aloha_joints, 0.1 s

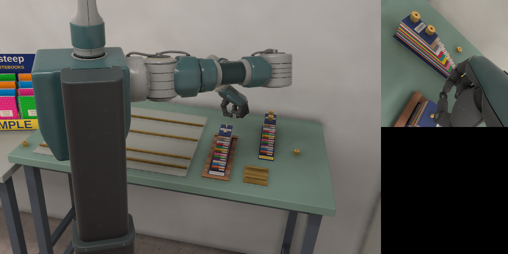R joints 78 85 -96 106 -122 100 -44, 372 -514 93, 0 0 -100, -38 -92 0, 4, tips 18 33 107, 19 59 108, 6 45 64, -10 42 58, -22 41 52. Torso joints 741. Base. Camera -854 7 768, 84 -24 -48, -25 -97 4
[1.364, 1.488, -1.679, 1.852, -2.130, 1.744, -0.767, 0.04, 0.018, 0.033, 0.107, 0.019, 0.059, 0.108, 0.006, 0.045, 0.064, -0.010, 0.042, 0.058, -0.022, 0.041, 0.052, 0.741, 0.000, 0.000, 0.000]

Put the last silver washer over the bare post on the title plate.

[1.431, 1.452, -1.760, 1.880, -2.081, 1.785, -0.649, 0.00, 0.018, 0.035, 0.105, 0.019, 0.054, 0.106, 0.006, 0.045, 0.064, -0.010, 0.042, 0.058, -0.021, 0.041, 0.053, 0.743, 0.000, 0.000, 0.000]
